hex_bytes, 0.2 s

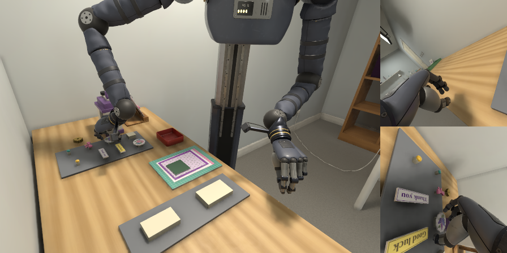R -330 445 760, -2 87 50, -100 -5 4, 39, tips 15 9 124, 15 83 125, 6 43 75, -10 40 67, -22 39 59. L 272 403 439, 1 88 -48, 4 48 88, 13, tips 15 -33 125, 24 -60 126, 6 -60 125, -10 -41 66, -21 -39 60. Base. Camera 477, 1 45 89, 100 -2 0

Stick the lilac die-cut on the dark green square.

8008008008177F47F296D800800800800800800800800800800800800800800800800800800800800800DD8800800800800800800800800800800800800800800800800800800
